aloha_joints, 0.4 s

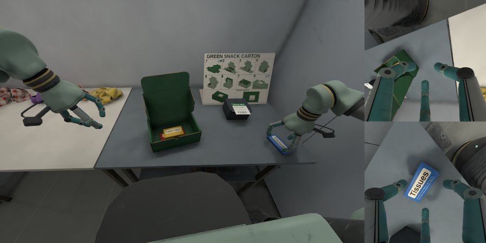R joints 100 87 -102 109 -124 107 70, 360 -503 847, 0 0 -100, -15 99 0, 83, tips 0 -50 146, 43 25 147, -43 25 146. L joints 93 57 -66 113 -116 122 113, 436 245 1001, 7 -25 -97, -8 96 -25, 44, tips 0 29 146, 27 -15 147, -26 -15 146. Torso joints 268. Base. Head -8 46. Camera 104 -12 1304, 68 -10 -72, -14 -99 0
[1.622, 0.992, -1.158, 1.977, -2.021, 2.135, 1.977, 0.31, 0.000, 0.029, 0.146, 0.027, -0.015, 0.147, -0.026, -0.015, 0.146, 1.743, 1.519, -1.776, 1.908, -2.168, 1.865, 1.219, 0.58, 0.000, -0.050, 0.146, 0.043, 0.025, 0.147, -0.043, 0.025, 0.146, 0.268, 0.000, 0.000, 0.000, -0.138, 0.804]

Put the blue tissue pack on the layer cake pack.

[1.622, 0.992, -1.158, 1.978, -2.021, 2.135, 1.977, 0.31, 0.000, 0.030, 0.146, 0.026, -0.015, 0.147, -0.026, -0.016, 0.147, 1.672, 1.517, -1.803, 1.908, -2.144, 1.737, 1.286, 0.59, 0.000, -0.049, 0.147, 0.043, 0.025, 0.147, -0.043, 0.025, 0.146, 0.268, 0.000, 0.000, 0.000, -0.138, 0.803]
